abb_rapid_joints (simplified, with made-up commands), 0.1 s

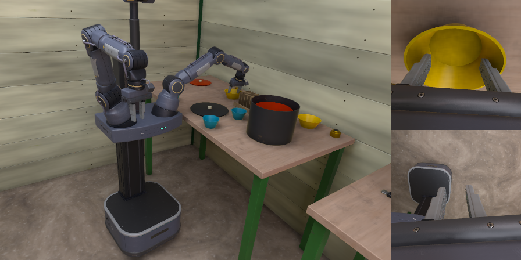R joints -14 20 -11 78 -16 84 -5, 481 -253 247, 0 0 -100, 18 -98 0, 30. L joints 79 41 -17 51 -9 67 -95, 15 800 46, -34 6 -94, -18 -98 1, 75. Torso joints 588. Base. Camera 1369 -698 681, -69 58 -44, 62 78 6
T_ROB_R: MoveAbsJ [-13.8,19.9,-11.1,78.5,-16.3,83.6,-5.1], v10, fine, tool0;
T_ROB_R: g_MoveTo 29.6;
T_ROB_L: MoveAbsJ [79.0,40.8,-17.3,50.5,-9.2,67.1,-94.9], v10, fine, tool0;
T_ROB_L: g_MoveTo 75.5;
Set_torso [588.1];
Set_base [0.0,0.0,0.0];

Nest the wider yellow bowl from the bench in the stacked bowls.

T_ROB_L: MoveAbsJ [79.1,40.8,-17.3,50.4,-9.2,67.2,-95.0], v10, fine, tool0;
T_ROB_L: g_MoveTo 90.7;
